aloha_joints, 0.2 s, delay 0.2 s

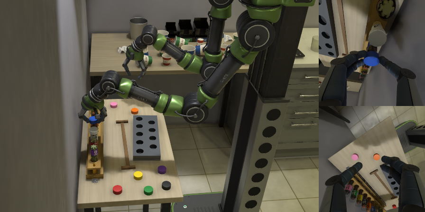R joints 8 -6 130 -12 -86 -165, 446 -297 1073, 0 0 -100, -90 44 0, 43, tips 0 -31 146, 12 30 146, -12 30 146. L joints -13 21 90 0 -68 -151, 650 48 1048, 3 -33 -94, 99 16 -3, 28, tips 0 24 145, 12 -20 146, -12 -23 146. Torso joints 772. Base. Camera 591 1386 1984, -14 -83 -54, -99 13 4
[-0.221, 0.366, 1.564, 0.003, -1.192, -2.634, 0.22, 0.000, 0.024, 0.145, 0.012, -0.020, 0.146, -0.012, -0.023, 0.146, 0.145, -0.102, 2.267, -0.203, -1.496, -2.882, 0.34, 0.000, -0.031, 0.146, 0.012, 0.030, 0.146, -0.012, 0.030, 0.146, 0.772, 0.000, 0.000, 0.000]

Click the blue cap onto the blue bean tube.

[-0.223, 0.364, 1.557, 0.000, -1.183, -2.630, 0.10, 0.000, 0.007, 0.139, 0.012, -0.004, 0.141, -0.012, -0.007, 0.141, 0.145, -0.102, 2.267, -0.203, -1.496, -2.882, 0.35, 0.000, -0.031, 0.145, 0.012, 0.030, 0.146, -0.012, 0.030, 0.146, 0.771, 0.000, 0.000, 0.000]
